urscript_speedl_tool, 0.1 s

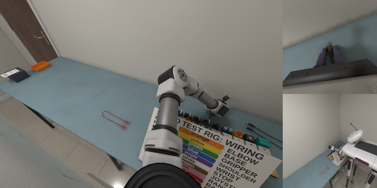R 503 627 481, 41 71 58, 82 0 -57, 21. Base. Camera 643, 0 71 71, 100 0 0

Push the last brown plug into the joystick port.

speedl(in_tool([0.000, 0.000, 0.000, 0.00, 0.00, 0.00]), a=5)
rq_move(248)
set_base([0.000, 0.000, 0.00])
